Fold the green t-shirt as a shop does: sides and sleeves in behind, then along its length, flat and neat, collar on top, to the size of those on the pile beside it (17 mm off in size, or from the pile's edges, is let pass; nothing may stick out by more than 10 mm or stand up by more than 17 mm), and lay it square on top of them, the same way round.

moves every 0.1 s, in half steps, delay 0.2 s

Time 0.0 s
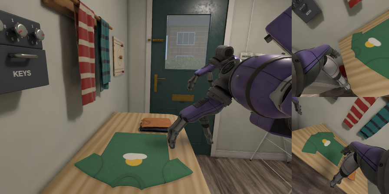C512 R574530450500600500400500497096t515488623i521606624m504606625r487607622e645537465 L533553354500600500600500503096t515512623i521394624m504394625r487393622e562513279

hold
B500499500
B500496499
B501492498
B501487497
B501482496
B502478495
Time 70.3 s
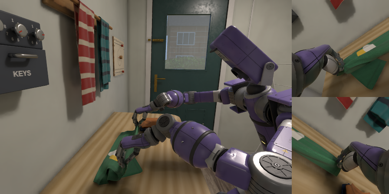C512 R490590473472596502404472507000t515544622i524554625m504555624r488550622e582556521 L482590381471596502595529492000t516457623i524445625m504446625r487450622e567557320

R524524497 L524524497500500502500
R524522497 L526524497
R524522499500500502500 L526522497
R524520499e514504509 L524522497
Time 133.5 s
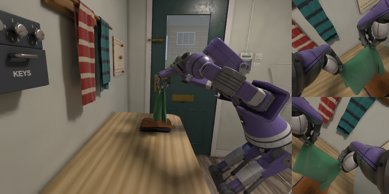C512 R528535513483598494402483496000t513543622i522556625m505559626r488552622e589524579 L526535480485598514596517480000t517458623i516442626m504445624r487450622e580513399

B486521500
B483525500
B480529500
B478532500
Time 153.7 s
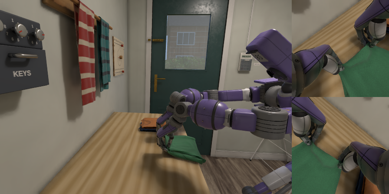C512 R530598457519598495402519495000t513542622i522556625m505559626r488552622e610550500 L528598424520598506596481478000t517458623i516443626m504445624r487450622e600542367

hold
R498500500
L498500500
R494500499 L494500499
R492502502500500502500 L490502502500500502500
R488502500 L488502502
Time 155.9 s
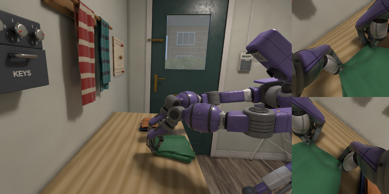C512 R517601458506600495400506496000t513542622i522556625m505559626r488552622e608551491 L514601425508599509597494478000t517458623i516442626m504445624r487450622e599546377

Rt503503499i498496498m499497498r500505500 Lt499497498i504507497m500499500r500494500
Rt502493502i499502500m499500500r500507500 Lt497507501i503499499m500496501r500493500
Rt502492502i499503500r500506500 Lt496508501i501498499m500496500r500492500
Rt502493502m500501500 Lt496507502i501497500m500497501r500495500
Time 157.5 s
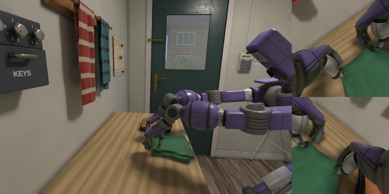C512 R514598458506600495400506496028t515525625i521568625m504568625r488569622e606549486 L512598425508599509597494478029t515475624i521431625m504431625r487430622e599545382

R502482502498500502500 L502482500
R504476499 L504476499
R506472501e500484518 L506470501
R508468500 L510468498500500502500e497478474
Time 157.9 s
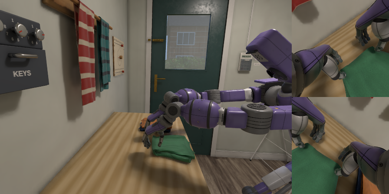C512 R514595458505600495400505496036t515521625i521572625m504572625r488573622e607548487 L512595425507599509597495478036t515479624i521428625m504428625r487427622e599544380

R514468499500500502500t500498500i500502500m500502500r500502500 L514468497t500502500i500498500m500498500r500498500
R520466496 L520466498500500502500
R528468499500500502500 L528468499500500502500m500498500
R542468498498500502500 L542470496500500502500
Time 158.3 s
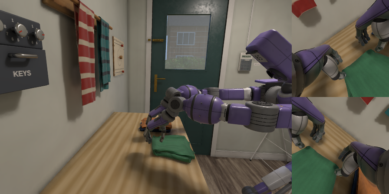C512 R517588458504600495400503496038t515521625i521573625m504573625r488574622e607545492 L514588425506599509598497478038t515480624i521427625m504427625r487426622e598540375

R556470497498500502500 L556472495500500502500
R567476497500500502500 L566474495502500502500
R570482495500500502500t500503500i500497500m500497500r500497500e524494559 L570480495502500502500t501497500i500502500m500503500r500503500e519482439
R566490495t500505500i500498500m500499500e524494550 L566488495500500502500t501496500m500501500e518482446
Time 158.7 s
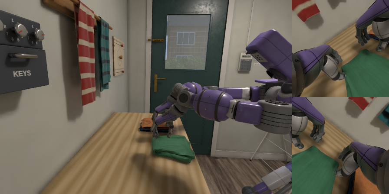C512 R526582457501600495400501496040t515520625i521574625m504574625r488575622e610544503 L524582424503599509598499478040t514481624i521426625m504426625r487425622e600536364

R562494496498500500500t501511498i500495499m500497499 L562496496t501487498i500506499m500503499e518486456
R556500495t500501500i500499500m500499500 L556498497500500500500t500498500i500501500m500501500
R552502496500500500500t500497500 L552502496t500492498i500504499m500504499
R546504497 L546504497500502500500t500506501i500498501m500500501
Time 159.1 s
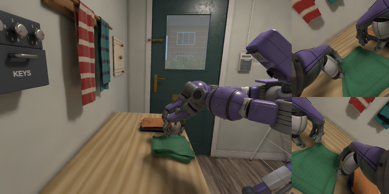C512 R540579456499600494400499496029t515527624i521570625m504572625r488572622e615543514 L538580423501599510598501479029t515473623i521430625m504428625r487428622e604533352

R544502498 L542502498t500505501
R538504497500498500500 L538502499i500498501
R532504498 L532504498
R526504499 L526504497500500500500
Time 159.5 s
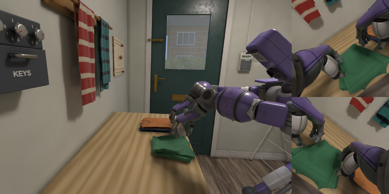C512 R550580455499600495400498496034t515522624i521571625m504571625r488572622e618544520 L547580423500599510598502478033t515476624i521429626m504429625r487428622e607533346

R520502498 L520504498
R514502497 L514502499
R508502498 L508502500
hold
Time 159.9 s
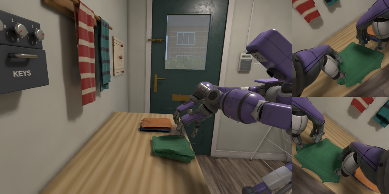C512 R555581455498600494400498495034t515522624i521571625m504571625r488572622e620545522 L553581422500599510598502478034t515477624i521429626m504429626r487428622e608533343

R502500502 L502500500
hold
R500500500 L500500500
Rt500501500m500499500 Lm500501500r500501500
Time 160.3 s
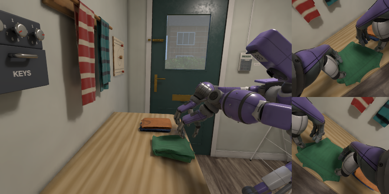C512 R556581455499600495400498495034t515522624i521571625m504571625r488572622e621545523 L553581422501599510598502478034t515477624i521429626m504429626r487428622e608533342

R500504498 L500504500
R500508500 L500508500e500496500
R498516500 L500516498
R496524503e500504500 L500522498
R496530501 L500530498
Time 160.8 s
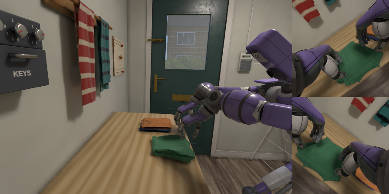C512 R556582455499600495400498495033t515523624i521571625m504571625r488572622e621546523 L553582422501599510598502478034t515478624i521429626m504429626r487429622e608533342

R496534501 L500536498
R498540500 L497540496
R496540501 L497540496
R496540503 L500540498
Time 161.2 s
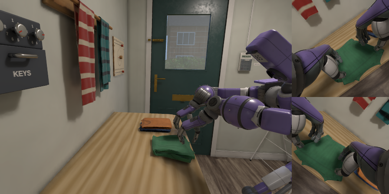C512 R555589455499600495400499495033t515523624i521571625m504571625r488572622e621548523 L553589422501599510598502478034t515478624i521429626m504429626r487429622e608536342

R496536501 L500538498
R498532500 L498532498
R498526500 L500526498e500508500
R500520502 L500518498e500502500
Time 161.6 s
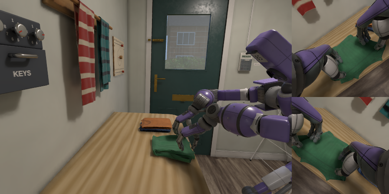C512 R554597455499600495400499495033t515523624i521571625m504571625r488572622e622552523 L553597421501599510598502478034t515478624i521429626m504429626r487429622e608540342

R500512500 L500512500
R500512500 L500512500
R500514500 L500514500
R500514500 L500512500
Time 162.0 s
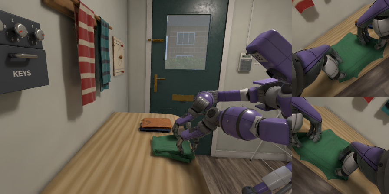C512 R554600455499600495400498495033t515523624i521571625m504571625r488572622e622554523 L553601421501599510598502478034t515478624i521429626m504429626r487429622e608542342

R500510500 L500510500
L500506500
hold
hold
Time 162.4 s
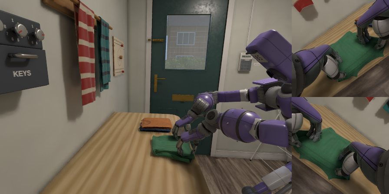C512 R554603455499600495400498495033t515523624i521571625m504571625r488572622e622556522 L553603421501599510598502478033t515478624i521429626m504430626r487429622e608543342

Rt500502500i500499500m500499500r500495500 Lt500497500i500502500m500501500r500504500
Rt501510498i500495499m500497499r500494500 Lt500491498i500506499m500503499r500506500
Rt501517496i500491498m500495498 Lt501486497i500509498m500505499r500506500
Rt501516496i500491498m500494499r500497500 Lt501488497r500504500
Rt501515495i500491498m500494499r500497500 Lt501488497i500507498m500505499r500503500
